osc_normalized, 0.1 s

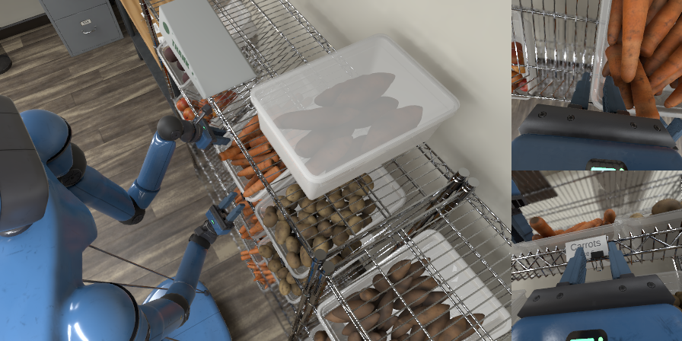R 461 96 1118, 74 4 67, 5 -100 0, 40. L 520 292 1200, 71 0 -71, -4 -100 -4, 25. Camera 278 -444 2255, 22 46 -86, 87 -48 -3

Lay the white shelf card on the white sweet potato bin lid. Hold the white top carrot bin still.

[0.021, 0.007, 0.013, -0.001, -0.002, -0.026, 0.15, 0.013, -0.003, -0.014, 0.000, 0.000, 0.000, 0.59]
